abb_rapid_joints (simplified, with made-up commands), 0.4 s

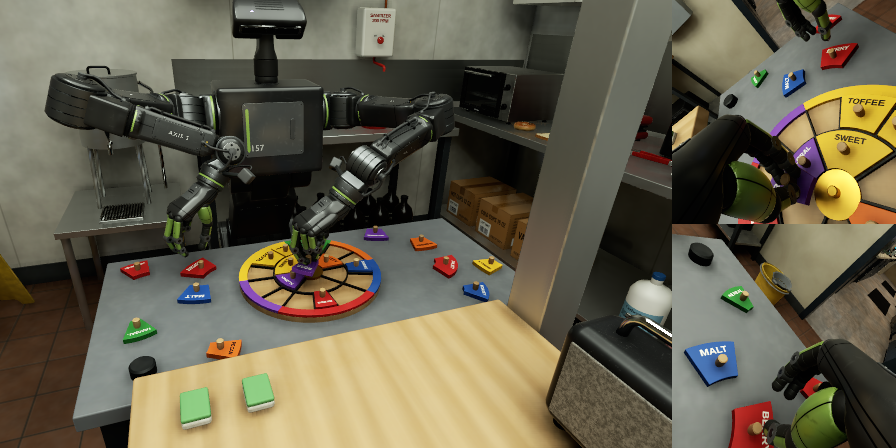R joints 112 42 -120 136 75 -105 157, 359 -245 69, 3 -5 -100, 40 -92 5, 28, tips 14 25 124, 24 68 125, 6 68 126, -10 40 66, -22 40 59. L joints 98 26 -106 89 120 -43 -35, 481 -17 74, -1 -5 -100, -8 100 -5, 3, tips 15 -38 124, 24 -55 125, 6 -57 125, -10 -42 56, -22 -42 51. Torso joints 388. Base. Camera 1225 -246 522, -84 32 -43, 34 94 3
T_ROB_R: MoveAbsJ [111.8,41.6,-120.1,135.6,74.9,-105.0,157.4], v10, fine, tool0;
T_ROB_R: g_MoveTo 28.1;
T_ROB_R: Set_thumb [14.5,25.0,124.5];
T_ROB_R: Set_index [23.9,68.3,125.3];
T_ROB_R: Set_middle [5.8,68.0,125.6];
T_ROB_R: Set_ring [-10.2,40.0,66.0];
T_ROB_R: Set_little [-21.6,39.5,59.1];
T_ROB_L: MoveAbsJ [98.5,25.9,-106.0,89.3,120.5,-43.2,-35.2], v10, fine, tool0;
T_ROB_L: g_MoveTo 3.0;
T_ROB_L: Set_thumb [15.0,-37.9,124.2];
T_ROB_L: Set_index [24.2,-55.0,125.4];
T_ROB_L: Set_middle [6.0,-56.8,125.3];
T_ROB_L: Set_ring [-10.3,-42.3,56.0];
T_ROB_L: Set_little [-21.9,-41.5,51.0];
Set_torso [387.8];
Set_base [0.0,0.0,0.0];

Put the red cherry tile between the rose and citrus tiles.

T_ROB_R: MoveAbsJ [115.2,62.4,-125.0,136.9,72.9,-110.2,155.6], v300, fine, tool0;
T_ROB_R: g_MoveTo 28.5;
T_ROB_R: Set_thumb [14.4,25.2,124.5];
T_ROB_R: Set_index [24.4,69.1,125.3];
T_ROB_R: Set_ring [-10.3,39.9,65.8];
T_ROB_R: Set_little [-21.4,39.5,59.3];
T_ROB_L: MoveAbsJ [91.6,13.0,-98.5,70.8,122.6,-49.0,-47.9], v200, fine, tool0;
T_ROB_L: g_MoveTo 0.0;
T_ROB_L: Set_thumb [15.9,-47.9,121.1];
T_ROB_L: Set_index [22.8,-49.9,123.6];
T_ROB_L: Set_middle [6.0,-50.8,122.3];
T_ROB_L: Set_ring [-10.5,-42.5,55.8];
T_ROB_L: Set_little [-21.2,-40.7,51.4];
Set_base [-0.1,-0.1,0.0];
